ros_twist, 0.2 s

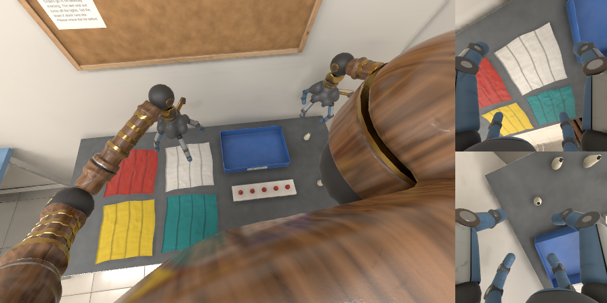R 445 -709 1040, 0 1 -100, -7 100 1, 118, tips 0 -74 179, 64 0 179, 0 64 179, -64 0 179. L 586 -45 1066, 0 0 -100, 0 -100 0, 195, tips 0 110 179, 110 0 179, 0 -110 179, -110 0 179. Base. Head -28 64. Camera 91 -34 1860, 38 -20 -90, -46 -89 0

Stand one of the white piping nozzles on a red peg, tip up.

right_twist: {linear: {x: -0.025, y: -0.010, z: -0.040}, angular: {x: -0.03, y: 0.03, z: 0.11}}
right_gripper: {position: 0.099}
right_thumb: {thumb_x: 0.000, thumb_y: 0.037, thumb_z: 0.000}
right_index: {index_x: -0.037, index_y: 0.000, index_z: 0.000}
right_middle: {middle_x: 0.000, middle_y: -0.037, middle_z: 0.000}
right_ring: {ring_x: 0.037, ring_y: 0.000, ring_z: 0.000}
left_twist: {linear: {x: 0.000, y: 0.000, z: 0.000}, angular: {x: 0.00, y: 0.00, z: 0.00}}
left_gripper: {position: 0.195}
left_thumb: {thumb_x: 0.000, thumb_y: 0.000, thumb_z: 0.000}
left_index: {index_x: 0.000, index_y: 0.000, index_z: 0.000}
left_middle: {middle_x: 0.000, middle_y: 0.000, middle_z: 0.000}
left_ring: {ring_x: 0.000, ring_y: 0.000, ring_z: 0.000}
cmd_vel: {linear: {x: 0.000, y: 0.000}, angular: {z: 0.00}}
head: {pan: 0.00, tilt: 0.00}
